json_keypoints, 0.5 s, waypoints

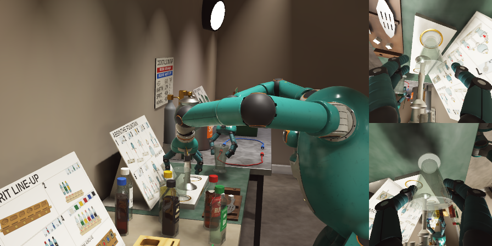R 440 -200 115, 12 48 -87, -97 26 1, 52, tips 0 -36 145, 12 33 146, -12 33 147. L 535 172 136, 14 -48 -87, 96 27 0, 86, tips 0 52 146, 12 -51 147, -12 -51 147. Base. Camera 252 1646 555, 18 -97 -17, -98 -19 3
{"right": {"points": [425.4, -257.9, 219.4, 474.8, -209.2, 115.1, 405.4, -190.6, 115.7], "thumb": [0.0, -35.7, 145.2], "index": [11.5, 33.4, 146.4], "middle": [-11.5, 33.2, 146.5]}, "left": {"points": [518.6, 229.1, 240.6, 585.8, 185.9, 136.7, 484.1, 157.6, 136.2], "thumb": [0.0, 51.8, 145.6], "index": [11.5, -50.5, 146.5], "middle": [-11.5, -51.1, 146.7]}, "base": [0.0, 0.0, 0.000]}

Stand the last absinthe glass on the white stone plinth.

{"right": {"points": [511.5, -189.4, 230.7, 554.2, -138.7, 126.7, 499.3, -124.0, 126.9], "thumb": [0.0, -16.5, 141.1], "index": [11.5, 17.3, 143.3], "middle": [-11.5, 17.2, 143.5]}, "left": {"points": [516.1, 240.7, 261.4, 583.3, 197.5, 157.3, 480.8, 169.2, 157.2], "thumb": [0.0, 51.7, 145.5], "index": [11.5, -50.9, 146.5], "middle": [-11.5, -50.9, 146.5]}, "base": [0.0, -0.2, 0.000]}
